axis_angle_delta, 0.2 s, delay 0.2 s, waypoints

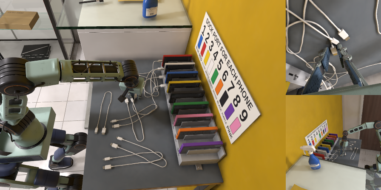R 554 121 25, 12 32 -94, -93 36 0, 25. Base. Camera 502 -477 802, 9 61 -79, 99 -10 4

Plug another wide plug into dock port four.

position: 0.0 -0.3 0.0; rotation: -0.82 0.53 0.21 0.1
base: -0.1 0.0 0.0
